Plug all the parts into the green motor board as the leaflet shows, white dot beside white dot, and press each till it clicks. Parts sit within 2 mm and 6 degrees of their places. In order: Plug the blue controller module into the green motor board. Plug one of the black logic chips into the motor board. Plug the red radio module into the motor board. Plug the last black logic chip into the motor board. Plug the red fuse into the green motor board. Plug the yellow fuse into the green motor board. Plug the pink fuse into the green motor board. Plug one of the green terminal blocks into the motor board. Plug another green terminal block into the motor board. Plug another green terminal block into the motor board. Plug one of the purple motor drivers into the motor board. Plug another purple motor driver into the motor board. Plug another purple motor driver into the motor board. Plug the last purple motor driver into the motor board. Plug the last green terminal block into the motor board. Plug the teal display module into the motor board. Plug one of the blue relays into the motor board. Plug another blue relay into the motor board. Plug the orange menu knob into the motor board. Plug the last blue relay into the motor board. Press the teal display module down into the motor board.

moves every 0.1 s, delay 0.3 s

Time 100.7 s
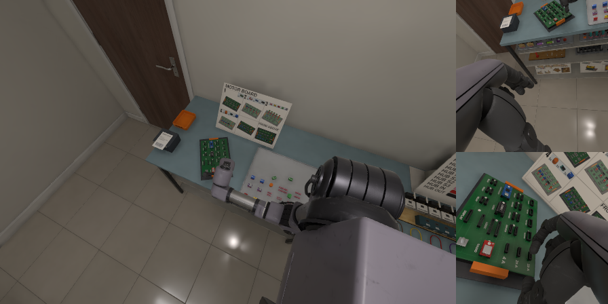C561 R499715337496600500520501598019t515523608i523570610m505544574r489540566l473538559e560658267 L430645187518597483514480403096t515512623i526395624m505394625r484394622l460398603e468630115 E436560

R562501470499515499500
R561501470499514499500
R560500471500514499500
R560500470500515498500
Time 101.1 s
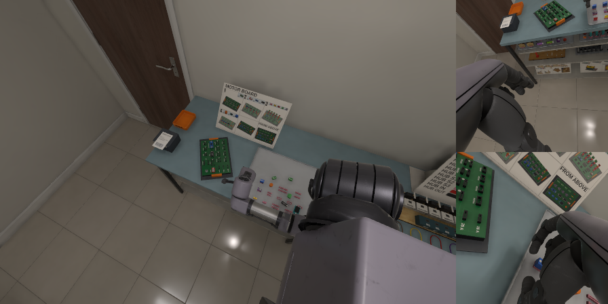C561 R525715324497600501541501591019t515523608i523570610m505544574r489540566l473538559e580654256 L430645187518597483514480403096t515512623i526395624m505394625r484394622l460398603e468630115 E436560

R561501470499515498500
R560502470499514499500
R558505472500514499500
R555509473500513499500
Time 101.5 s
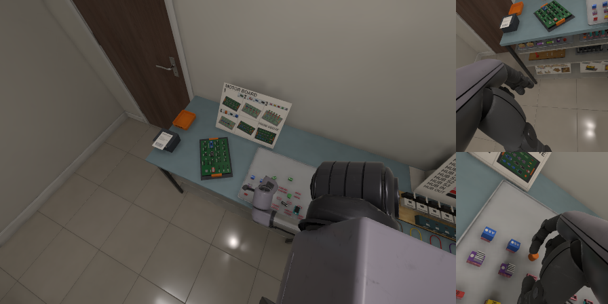C561 R551715312499600501559500581019t515523608i523570610m505544574r489540566l473538559e597644246 L430645187518597483514480403096t515512623i526395624m505394625r484394622l460398603e467630115 E436560

R543514479499510499500
R527516487499507499500
R512519494
R504519498500501500500
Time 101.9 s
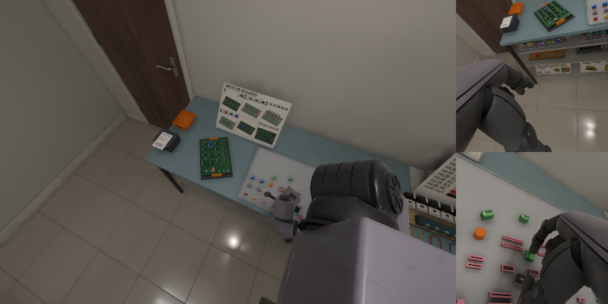C561 R575718300500600500574500568019t515523608i523570610m505544574r489540566l473538559e611630239 L430645187518597483514480403096t515512623i526395624m505394625r484394622l460398603e468630115 E436560

R500512500
hold
hold
hold
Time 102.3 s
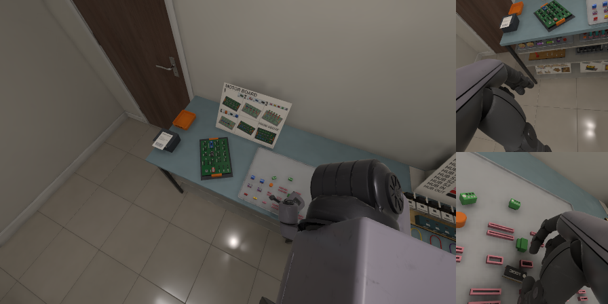C561 R580726297500600500577500564019t515523608i523570610m505544574r489540566l473538559e612630239 L430645187517597483514480403096t515512623i526395624m505394625r484394622l460398603e468630115 E436560

R500507500t500503500i499496499
R500514500t500505500i499495499
R499516500
R500514500
R500510500
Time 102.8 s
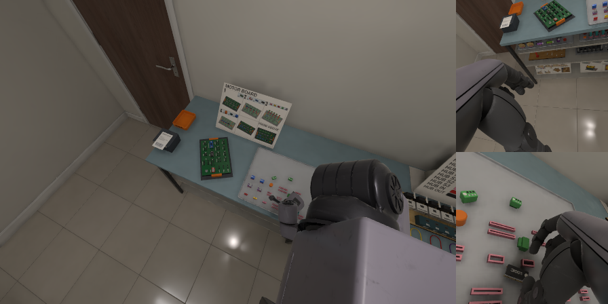C561 R580727297500600500577500564018t515523608i523569610m505544574r489540566l473538559e611631240 L430645187518597483514480403096t515512623i526395624m505394625r484394622l460398603e468630115 E436560

R501505500t500497500i500499500
R500504500t501501499i500495499m500500498r500500499l500500499
R500504500t500501500i500500501m500500499r500500501l500500501
Rt500502499i500498499r500500501l500501500
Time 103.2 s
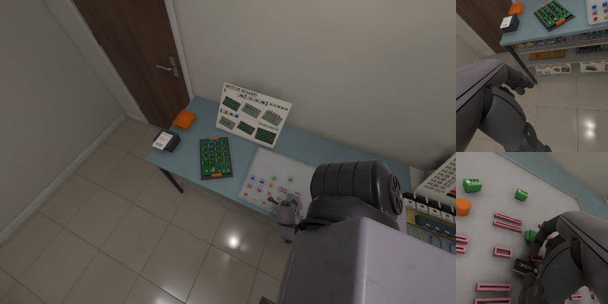C561 R580733297500600500577500564012t515528608i523565609m505544574r489540566l473538559e609633241 L430645187517597483514480403096t515512623i526395624m505394625r484394622l460398603e468630115 E436560

Rt500501501i500502501m500500501r500500501l500500501
hold
hold
Rt500501500i500498500
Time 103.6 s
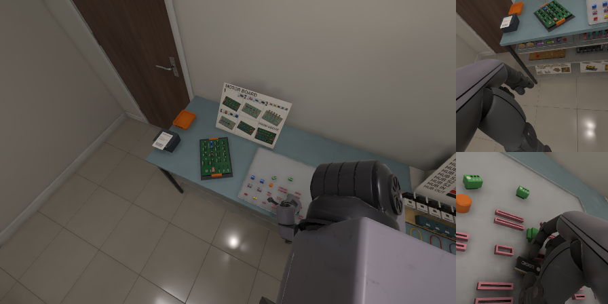C561 R580734297500600500576500564010t515528608i522563609m505543573r489540566l473538559e608634241 L430645187518597483514480403096t515512623i526395624m505394625r484394622l460398603e468630115 E436560

Rt500505500i500495500
hold
Ri500495500
Rt500503500i500495500
Ri500495500
Rt500500499i500498499
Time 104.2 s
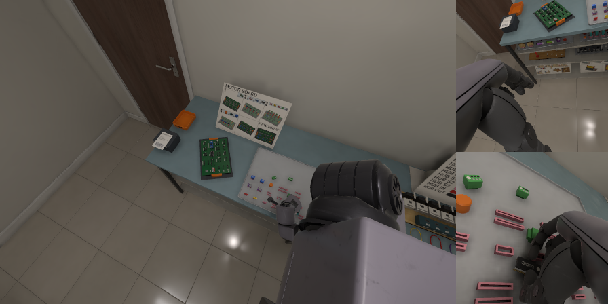C561 R580734297500600500576500564005t516532609i522560610m505544574r489540566l473538560e608634241 L430645187518597483514480403096t515512623i526395624m505394625r484394622l460398603e468630115 E436560

Rt501502497i500496497m500500498r500500498l500500498
R499500500i500497497m500500497r500500497
R499497500t501505498i500495498l500500497
R500493500t500506498m500500497r500500497
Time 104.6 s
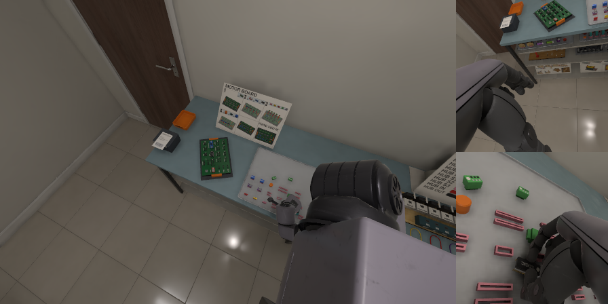C561 R580734297500600500577500564002t515533609i522557610m505544574r489540566l473538560e608634241 L430645187518597483514480403096t515512623i526395624m505394625r484394622l460398603e468630115 E436560

R501488500t500507498i499494498l500500498
R500484500i500494497m500500497r500501498l500501498
R500483500t501508497i499492496r500501498
R499482501500499500500
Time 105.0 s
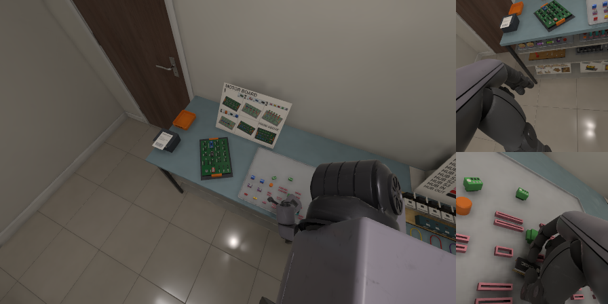C561 R580733297500600500577500564002t516533608i522556610m505544571r489540563l473538557e609633241 L430645187518597483514480403096t515512623i526395624m505394625r484394622l460398603e468630115 E436560

R493480505500495500500t501509497i499491495m500500498r500501498l500501498
R483478511500488500500t501510496i499490494r500501498
R467482520500478500500t501511495m500501498
R455487528500470500500t502512494i499489493m500501498r500500498l500500499
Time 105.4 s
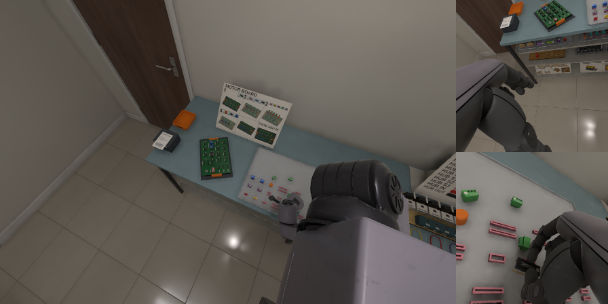C561 R579726298500600500576500565002t515533608i522556610m505544568r488541561l473538555e612630240 L430645187518597483514480403096t515512623i526395624m505394625r484394622l460398603e468630115 E436560

R447493534500465500500
R446498534500464500500t502513494i499488492m500500498l500501499
R445500534500463501500
R446500533500463501500t502514493i499487491r500501499l500501498
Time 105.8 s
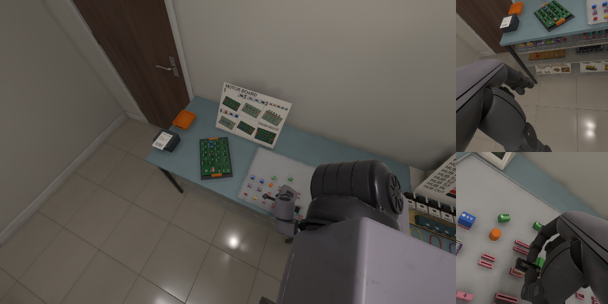C561 R567718306500600500554500584002t515533609i522556610m505544566r488542558l472539553e611631242 L430645187518597483514480403096t515512623i526395624m505394625r484394622l460398603e468630115 E436560

R446500534500463501500
R446500534500463501500
R444499535500462501500
R444499535500462501500
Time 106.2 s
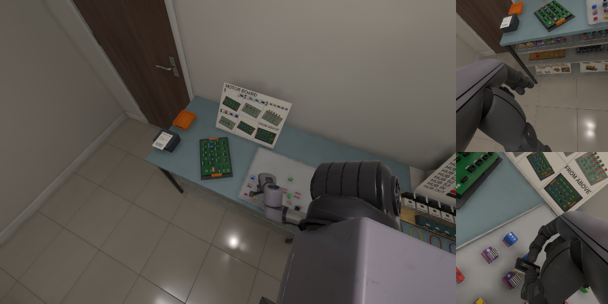C561 R543717320501600499502501600002t515533609i522556610m505544564r488542557l472540552e607639255 L430645187517597483514480403096t515512623i526395624m505394625r484394622l460398603e468630115 E436560

R445500534500463501500
R445500534500463501500
R444500535500463501500m500501499r500500499
R446501535500463500500
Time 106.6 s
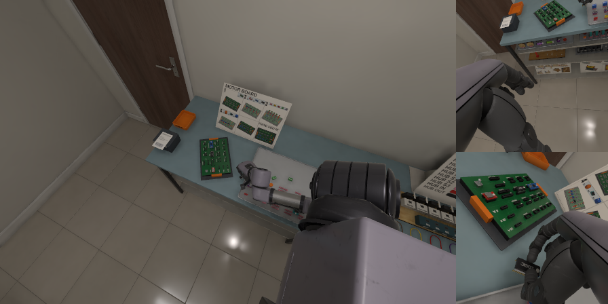C561 R520717334501600500450501586002t515533609i522556610m505544564r488543557l472540551e599645273 L430645187517597483514480403096t515512623i526395624m505394625r484394622l460398603e468630115 E436560

R447504534500464500500
R450508532499466500500
R461512524499474501500
R473512516500482501500
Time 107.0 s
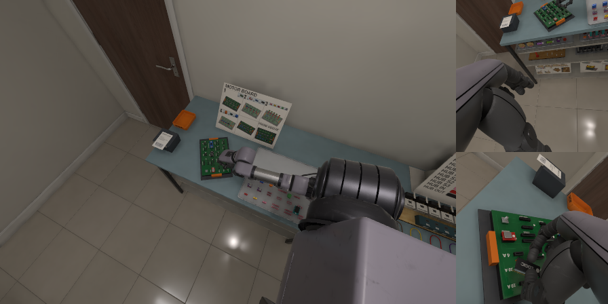C561 R500718347501600500415500553002t515533609i522556610m505545563r488543556l472540551e582649293 L430645187517597483514480403096t515512623i526395624m505394625r484394622l460398603e468630115 E436560

R489510505500491500500
hold
hold
R501500500
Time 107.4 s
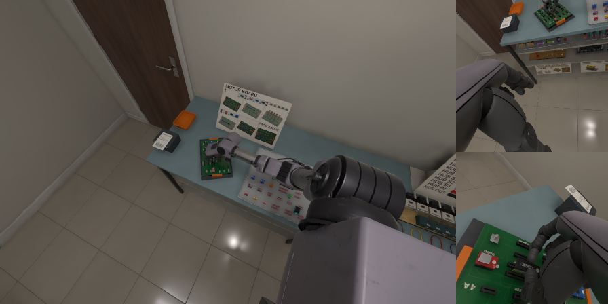C561 R480722360500600500401500511002t515533609i522556610m505545563r488543556l472540551e560649306 L430645187517597483514480403096t515512623i526395624m505394625r484394622l460398603e468630115 E436560

Rt503517492i499485490
R500505501498501498500t504521488i499481486
R500509501496501497500t504522488i499480485
R499510501494501497500
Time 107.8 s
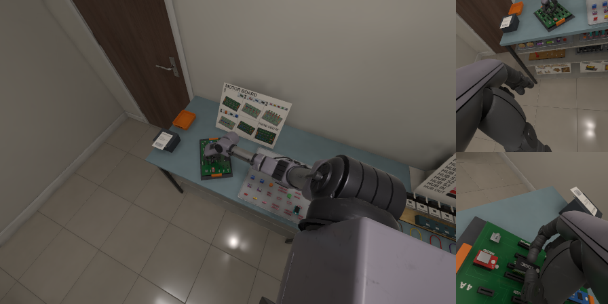C561 R479723360500600500400500508002t515533609i522556610m505545563r488543556l472540551e557649306 L430645187517597483514480403096t515512623i526395624m505394625r484394622l460398603e468630115 E436560

R499508501494500498500
R500505501496500499500
R500503500
R500502501
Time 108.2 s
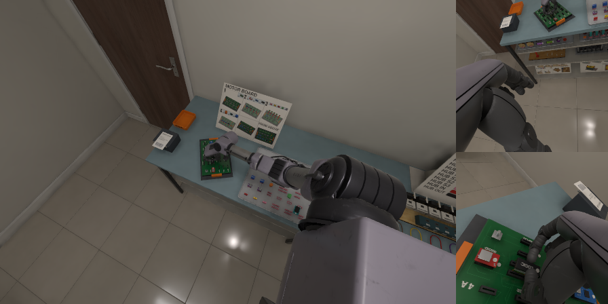C561 R479726360503600495400504509002t515533609i522556610m505545563r488543556l472540551e553648308 L430645187517597483514480403096t515512623i526395624m505394625r484394622l460398603e468630115 E436560

R500502501
R500502501501500500500
R500503501503500501500
R500504500505500501500
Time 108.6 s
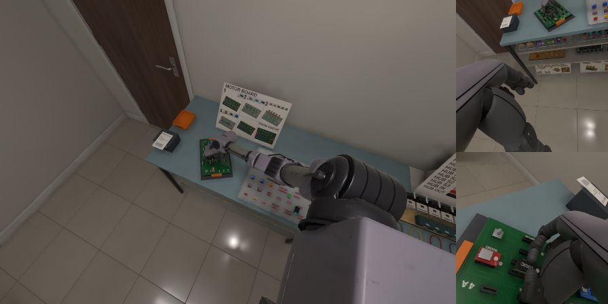C561 R479728360504600491400505509002t515533609i522556610m505545563r488543556l472540551e550647309 L430645187517597483514480403096t515512623i526395624m505394625r484394622l460398603e468630115 E436560

R500505500507500501500
R500507499509500501500
R500509498509500501500
R500510498
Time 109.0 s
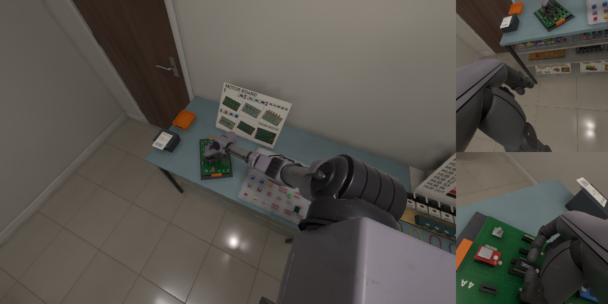C561 R479728361504600494400504509002t515533609i522556610m505545563r488543556l472540551e551648308 L430645187518597483514480403096t515512623i526395624m505394625r484394622l460398603e468630115 E436560

R501511498502500500500
R501509499
R501507499499500500500
R501504500498500499500
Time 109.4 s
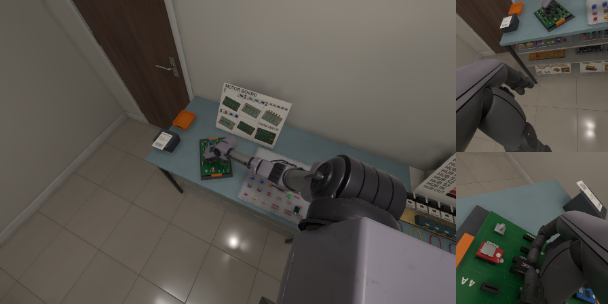C561 R479729360502600505400502509003t515533608i522556609m505545563r488543556l472540551e553650304 L430645187518597483514480403096t515512623i526395624m505394625r484394622l460398603e468630115 E436560

R501501500497501499500
R501498500
R501497500499500500500
R500497500
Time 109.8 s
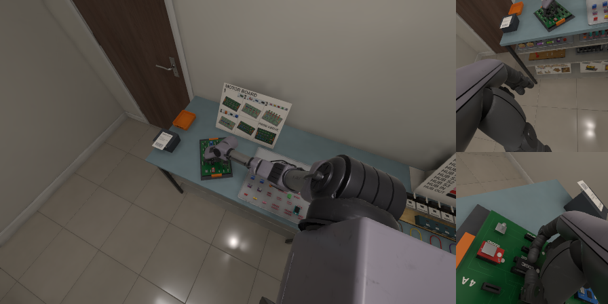C561 R479730360503600504400502508003t515533608i522556609m505545563r488543556l472540551e553650304 L430645187518597483514480403096t515512623i526395624m505394625r484394622l460398603e468630115 E436560

hold
hold
R500500500t502511494i499488493
R500501500t500500499i500499500
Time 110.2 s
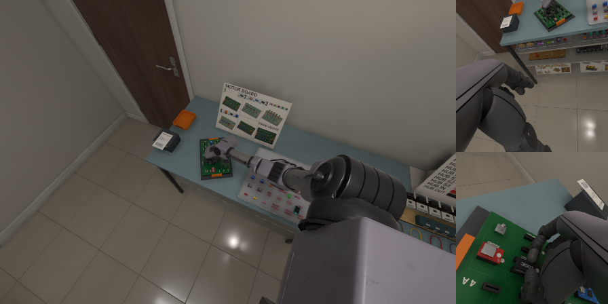C561 R479729360503600502400503509002t515534609i522556611m505545563r488543556l472540551e553649305 L430645187517597483514480403096t515512623i526395624m505394625r484394622l460398603e467630115 E436560

Rt500499500i500501500
R500500500t500499500
R500498500t500499500i500502500
R500496500t500498500i500503500m500500501r500500501l500500501
R501492500t500495499i500506499m500499505r500499505l500499504
R500488500t501496499m500498507
R500483500t500498499m500498508r500499505l500499504
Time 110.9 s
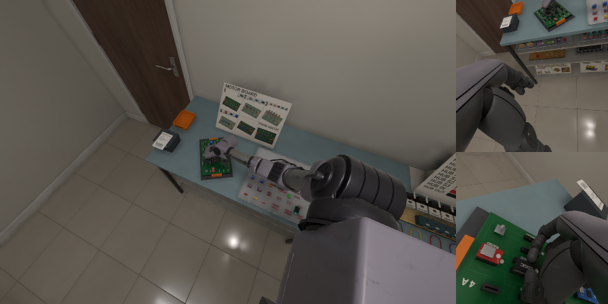C561 R479729360503600502400503509004t515533609i522558611m505545563r488543556l472540551e553649305 L430645187518597483514480403096t515512623i526395624m505394625r484394622l460398603e468630115 E436560

R500480500m500500506r500499505l500499504
R501485500t500501500m500500504r500499505l500499504
Rr500499504l500499503
Rl500499502
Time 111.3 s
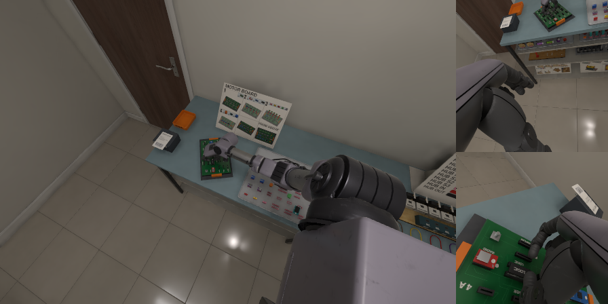C561 R479723360503600502400503509009t515529608i522563610m505543571r488542561l473539555e556649305 L430645187518597483514480403096t515512623i526395624m505394625r484394622l460398603e468630115 E436560

Rm500500501
hold
Rt500497504i500504506m500500505
Rt499486513i501517515m500502521
Rt500474516i503533515m500523542
Rt500468511i503533508m500555544
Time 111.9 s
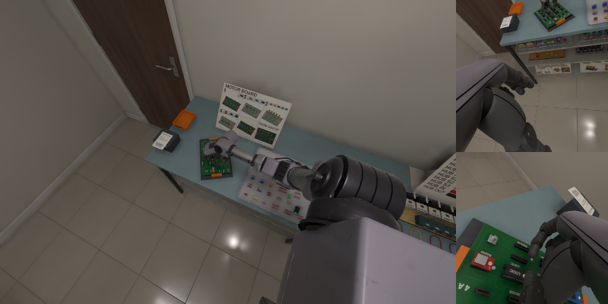C561 R479720360503600502400503509008t515530608i522563610m505543574r489540566l473538559e559649306 L430645187518597483514480403096t515512623i526395624m505394625r484394622l460398603e468630115 E436560

Rt501471503i502524500m500554529
Ri501511498m500537510
Rm500518500
hold
